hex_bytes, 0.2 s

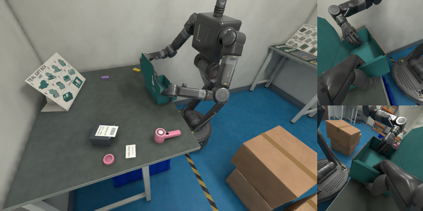R -10 734 1098, 23 97 -1, 42 -11 -90, 10, tips 16 36 122, 21 60 125, 4 61 123, -12 64 120, -27 62 109. L 100 744 878, 17 97 16, 45 7 -89, 6, tips 15 -32 125, 21 -53 126, 4 -54 126, -12 -54 122, -28 -56 110. Base. Camera 1569, 1 68 73, 100 -2 0

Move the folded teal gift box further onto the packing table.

81080781D879851828FFF8078287E28027E07EC8027EA7FC8007ED8028007F0800800800800800800800FFF8247027887F38BE7B08058437CD8048027ED7FB80F7FA800800800
